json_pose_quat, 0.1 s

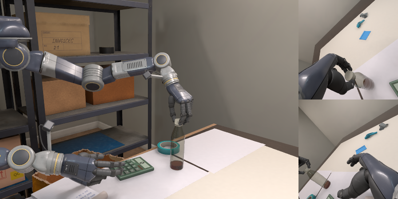R 502 327 139, -6 96 -28, 100 7 0, 81, tips 15 -1 124, 24 95 125, 6 95 125, -10 40 66, -21 39 60. L 502 641 200, 0 0 -100, -100 9 0, 24, tips 15 -27 124, 24 -66 125, 6 -67 125, -10 -40 64, -22 -39 58. Camera 1083 -56 499, -71 67 -24, 68 73 0
{"right": {"position": [0.502, 0.327, 0.139], "rotation": [0.439, -0.545, -0.583, -0.411], "gripper": 0.081, "thumb": [0.015, -0.001, 0.124], "index": [0.024, 0.095, 0.125], "middle": [0.006, 0.095, 0.125], "ring": [-0.010, 0.040, 0.066], "little": [-0.021, 0.039, 0.060]}, "left": {"position": [0.502, 0.641, 0.200], "rotation": [0.000, 0.675, -0.738, 0.001], "gripper": 0.024, "thumb": [0.015, -0.027, 0.124], "index": [0.024, -0.066, 0.125], "middle": [0.006, -0.067, 0.125], "ring": [-0.010, -0.040, 0.064], "little": [-0.022, -0.039, 0.058]}}

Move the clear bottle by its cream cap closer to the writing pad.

{"left": {"position": [0.502, 0.641, 0.201], "gripper": 0.008, "thumb": [0.016, -0.039, 0.121], "index": [0.023, -0.061, 0.123], "middle": [0.006, -0.061, 0.122], "ring": [-0.010, -0.040, 0.062], "little": [-0.021, -0.039, 0.057]}}
